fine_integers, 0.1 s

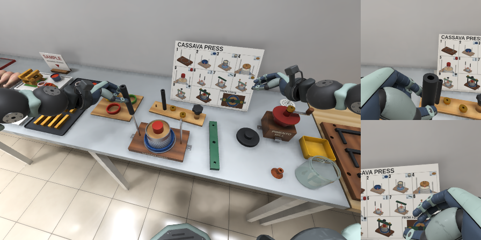R 546 -314 264, 47 66 -58, 81 -59 -1, 21, tips 13 23 104, 18 56 105, 4 55 105, -11 56 102. L 536 141 252, 9 -76 -64, -99 -12 -1, 6, tips 13 -27 104, 14 -53 105, 6 -38 53, -8 -36 47. Base. Head -5 50. Camera 130 -8 606, 64 -6 -77, -9 -100 0
54646,-31450,26438,-22043,-11191,-11270,2053,1298,2258,10399,1766,5605,10513,379,5539,10499,-1073,5615,10240,53648,14096,25215,18091,-16163,8571,564,1345,-2701,10437,1422,-5273,10526,556,-3779,5275,-836,-3560,4686,0,0,0,-927,8766

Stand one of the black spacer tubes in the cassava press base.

54665,-31442,26426,-22046,-11194,-11266,2040,1295,2270,10399,1768,5598,10515,398,5566,10448,-1071,5633,10245,53683,14151,22750,18075,-16147,8588,0,1645,-4201,9937,1581,-3763,10004,556,-3729,5343,-836,-3660,4686,2,10,0,-903,8761
